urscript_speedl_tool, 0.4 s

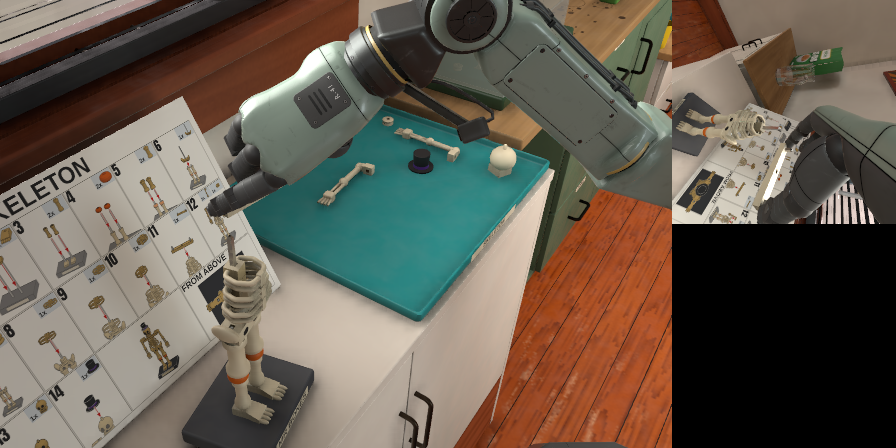R -76 395 562, -45 75 49, -69 5 -72, 64, tips 19 -1 149, 20 110 151, 8 54 76, -14 51 68. Camera 694, 0 63 78, 100 0 0

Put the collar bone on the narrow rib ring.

speedl(in_tool([-0.027, 0.127, -0.028, -0.45, 0.00, -0.51]), a=5)
rq_move(148)
set_thumb([0.000, 0.000, 0.000])
set_index([0.000, 0.000, 0.000])
set_middle([0.000, 0.000, 0.000])
set_ring([0.000, 0.000, 0.000])
